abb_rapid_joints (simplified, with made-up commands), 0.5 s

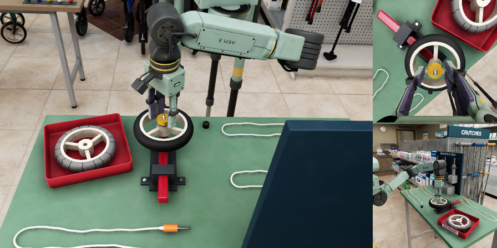R joints -14 109 71 102 66 104 -32, 568 -296 118, 0 0 -100, -88 -47 0, 45. Torso joints 567. Camera 1174 -445 670, -69 24 -68, 28 96 6
MoveAbsJ [-14.4,109.2,70.6,102.3,66.5,103.6,-32.2], v10, fine, tool0;
g_MoveTo 45.0;
Set_torso [567.2];

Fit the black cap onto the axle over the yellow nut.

MoveAbsJ [-16.2,113.0,67.0,100.2,62.1,106.6,-35.6], v100, fine, tool0;
g_MoveTo 37.0;
